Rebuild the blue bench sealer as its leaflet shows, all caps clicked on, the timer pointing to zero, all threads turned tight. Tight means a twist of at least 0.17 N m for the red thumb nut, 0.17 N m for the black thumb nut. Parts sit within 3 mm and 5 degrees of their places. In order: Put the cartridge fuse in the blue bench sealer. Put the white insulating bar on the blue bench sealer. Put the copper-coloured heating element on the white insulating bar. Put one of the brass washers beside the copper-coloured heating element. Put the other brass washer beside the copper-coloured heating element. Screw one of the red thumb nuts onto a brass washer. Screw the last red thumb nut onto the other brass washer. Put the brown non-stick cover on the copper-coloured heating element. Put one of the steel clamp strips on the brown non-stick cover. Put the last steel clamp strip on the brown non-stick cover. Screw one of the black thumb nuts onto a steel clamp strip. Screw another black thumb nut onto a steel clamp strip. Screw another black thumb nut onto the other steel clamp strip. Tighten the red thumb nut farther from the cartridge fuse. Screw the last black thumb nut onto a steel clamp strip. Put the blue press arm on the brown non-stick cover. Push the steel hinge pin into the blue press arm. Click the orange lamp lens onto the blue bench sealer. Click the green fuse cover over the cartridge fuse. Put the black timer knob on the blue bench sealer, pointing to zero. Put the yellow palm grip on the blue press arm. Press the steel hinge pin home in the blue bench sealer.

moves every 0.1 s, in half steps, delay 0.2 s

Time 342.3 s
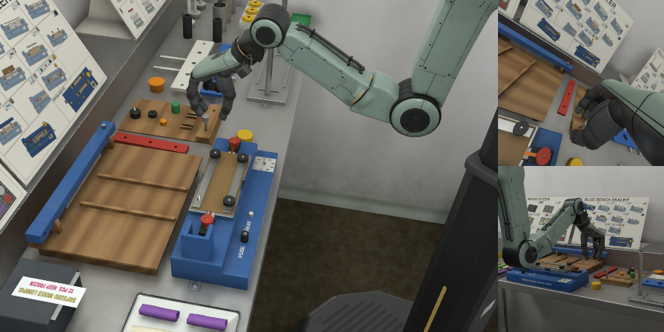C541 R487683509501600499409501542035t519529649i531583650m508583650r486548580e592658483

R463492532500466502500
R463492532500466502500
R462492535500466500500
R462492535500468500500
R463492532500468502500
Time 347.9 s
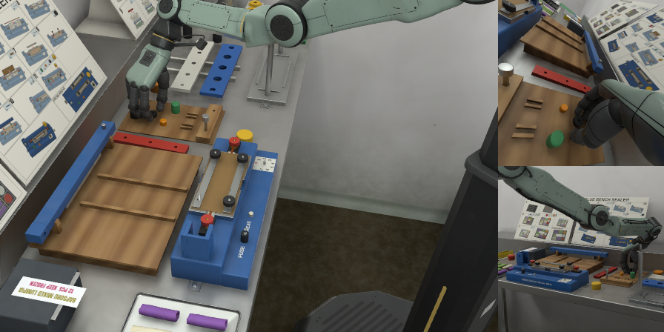C541 R447709546500600500441500419029t519531649i531579650m508579650r486548580e531634528

Rt500508499i500494500m500494500
Rt500509499i500494500m500494500
Rt500506498i500498499m500499499
Rt501511497i499497498m500497498r500500499
Rt501517495i499495498m499495497r500500496
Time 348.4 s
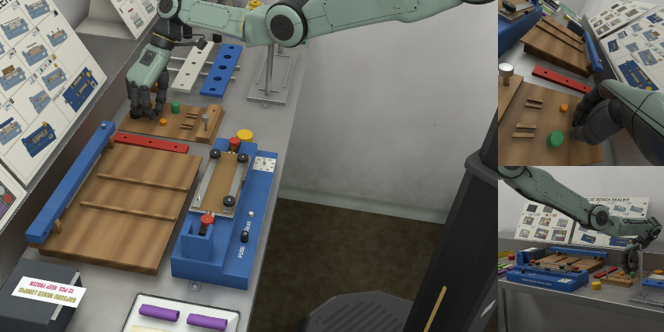C541 R447709546500600500441500419017t519535650i531571651m508571651r486548580e531634528

Rt502520494i498493497m499492496
Ri498492498r500500496
R500498498t501517495r500500497
R500492498r500500497
R500484500i499491497r500501497
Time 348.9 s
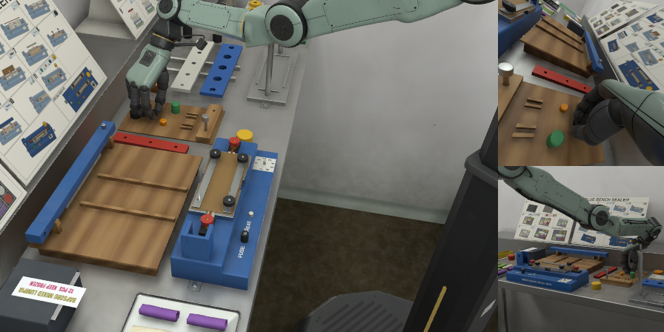C541 R447709546500600500441500419014t519538649i531571650m508571650r486548576e531634528

R500482500r500501497
R500488500
Ri498492497r500501497
hold
hold
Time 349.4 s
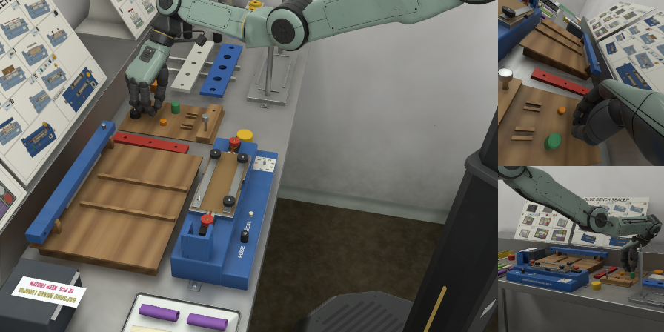C541 R447706545500600500441500419014t520538649i531571650m508571650r486549571e532636527

R500498502r500501498
R500490502e500492500
R500476500e502478500
R500462500e502466498
R502452498e502464498
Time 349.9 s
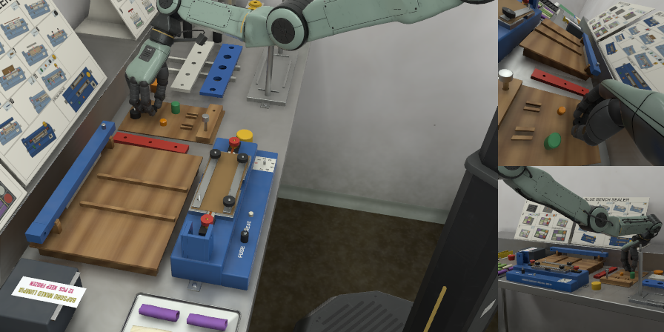C541 R447706546500600500441500419014t520538649i531571650m508571650r486551568e531635527

R502452498e502464498
R500456500e500462500
R500464500e500462500
R500464500e500462500
R500466500e500462500
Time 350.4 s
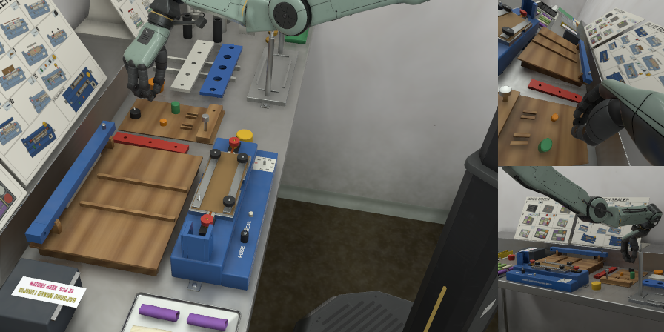C541 R447693545500600500441500419014t520538649i531571650m508571650r486551567e532625527

R502466500e500462500
R502464500t500516496r500501500e500460500
R500468500e498456500
R500482500e498468500
hold
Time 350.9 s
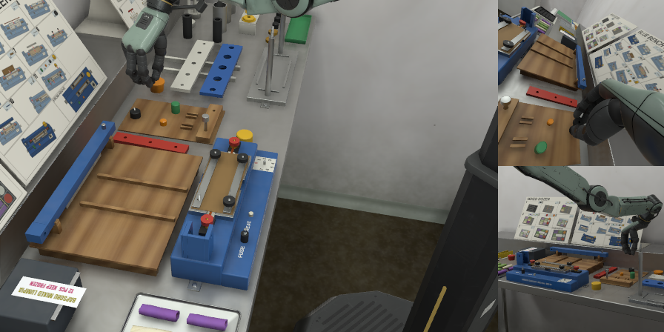C541 R447683545500600500441500419014t519538649i531571650m508571650r486551567e532615527

hold
hold
hold
R502500498
R508500481500498500500
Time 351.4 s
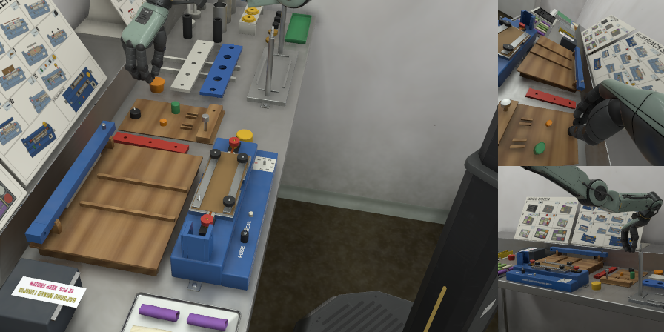C541 R447681545500600500441500419014t519537649i531571650m508571650r486552567e532611527

R514500460500496500500
R522502443500494500500
R527502435500494500500
R532504424500494500500
R536504411500492500500
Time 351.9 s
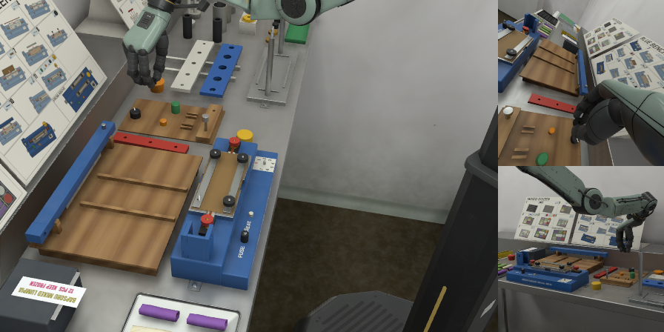C541 R449681540500600500442500418014t519537649i531571650m508571650r486552567e536620521

R539506401500492498500
R541506399498492498500
R541506399498490498500
R539508399498490500500
R539508399498492500500
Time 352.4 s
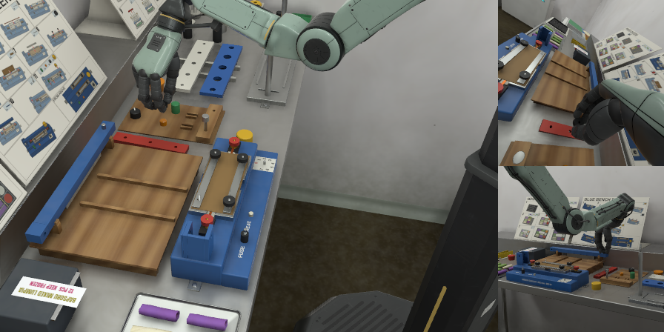C541 R459682513500600501449500414014t519537649i531571650m508571650r486552567e547637506

R541506399498492498500
R541506401500494498500
R539506401
R539506399
R539506399
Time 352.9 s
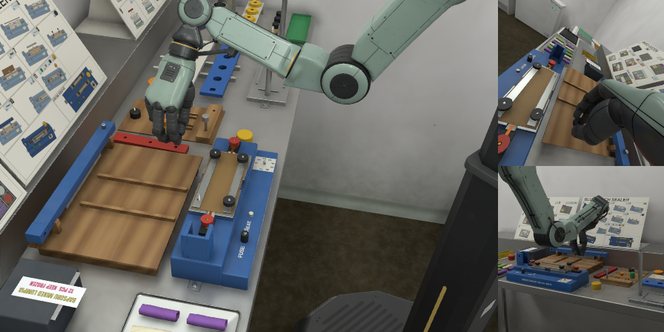C541 R470684485500600501455501411014t519537649i531571650m508571650r486552567e559648492

R539504405
R536504411t499517495m500493497
R529502422
R523502441
R514500464
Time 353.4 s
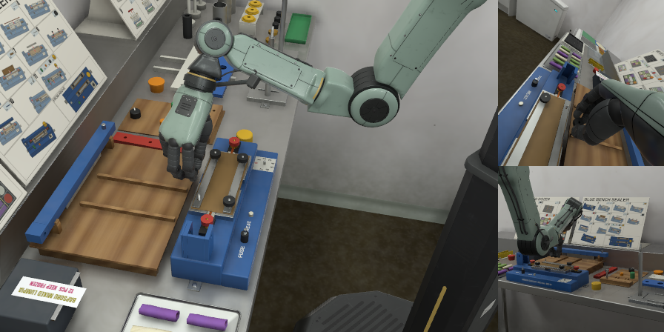C541 R480686458500600501455501411014t519537649i531571650m508571650r486552567e571653482

R506500485
hold
R500500502498498500500t502516495m500492497
hold
R500500500
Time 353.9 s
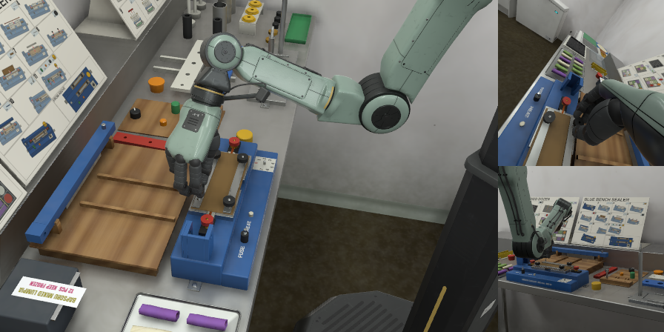C541 R483686449500600501455501411014t517538649i531570650m508571650r486552567e574654479

R500504498
R502512498
R502514498
R500512498
R500508498
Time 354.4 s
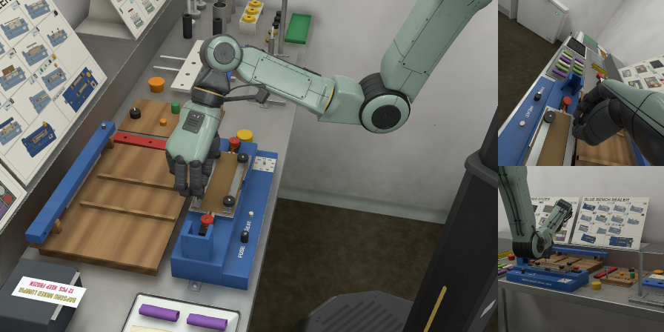C541 R484687449500600500456500410014t518538649i531571650m508571650r486552567e574654479

hold
hold
hold
R500504500
R500508500
R500510500
